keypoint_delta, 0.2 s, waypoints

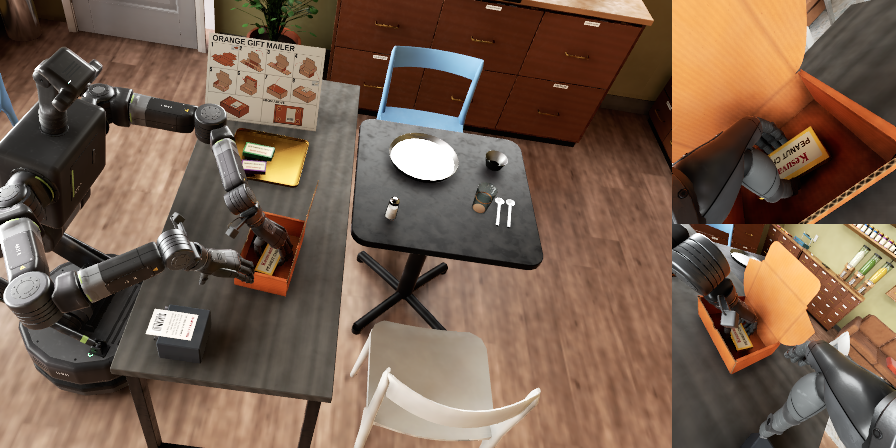R -130 1211 881, 2 99 13, 94 -6 33, 96, tips 15 -12 123, 21 105 124, 4 107 125, -13 107 122, -28 104 102. L -22 1367 1072, 0 100 0, -96 0 29, 52, tips 15 -13 124, 21 -79 125, 4 -80 125, -12 -80 122, -28 -76 109. Base. Camera 1385, 10 74 67, 99 -13 0

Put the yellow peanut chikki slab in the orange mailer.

R500500500504500502496500499t500500500i500500500m500500500r500500500l501500500 L500500502515500496486501504t500488498i500506500m500503500r500502500l500500500
